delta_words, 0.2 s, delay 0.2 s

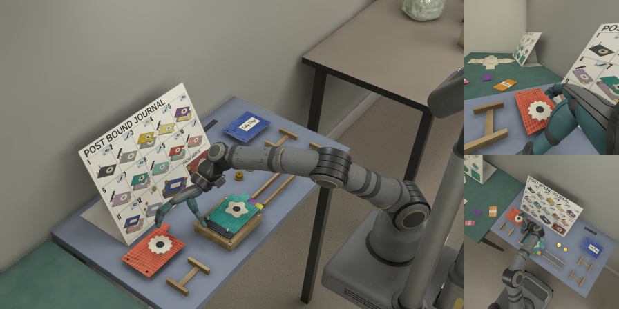R -93 1189 1109, 1 78 -62, -100 -5 -8, 81, tips 13 -22 97, 18 99 98, 3 101 98. Base. Camera 1264, 2 64 76, 100 -4 0

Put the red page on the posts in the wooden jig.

R left 32 down 5 near 14 tipnear 3 cw 19 tipleft 1t500498499i500502499m500501500 B500500500
